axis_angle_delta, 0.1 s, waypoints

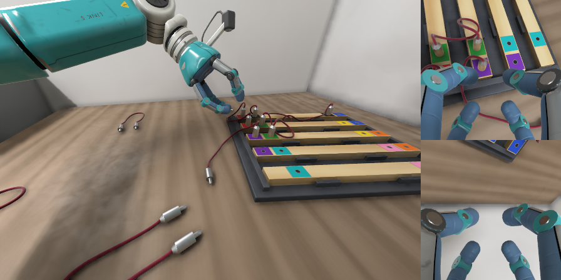R 460 -456 207, 51 -23 -83, 81 -20 55, 35, tips 0 -24 123, 24 0 123, 0 24 123, -24 0 123. L 470 -65 106, -29 -68 -68, -72 -32 62, 35, tips 0 24 123, 25 0 123, 0 -25 123, -24 0 123. Base. Head -3 32. Camera 167 -5 200, 85 -4 -52, -5 -100 0

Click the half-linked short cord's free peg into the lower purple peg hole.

right position: 0.0 0.0 0.0; rotation: 0.63 -0.40 0.66 0.2; gripper: 3.4; thumb: 0.0 -0.1 0.0; index: 0.0 0.0 0.0; middle: 0.0 0.0 0.0; ring: 0.0 0.0 0.0
left position: -0.4 0.7 1.0; rotation: 0.56 0.70 0.44 9.3; gripper: 3.5; thumb: 0.0 0.0 0.0; index: 0.0 0.0 0.0; middle: 0.0 0.0 0.0; ring: -0.1 0.0 0.0
base: 0.0 0.0 0.1
head: -0.3 0.2
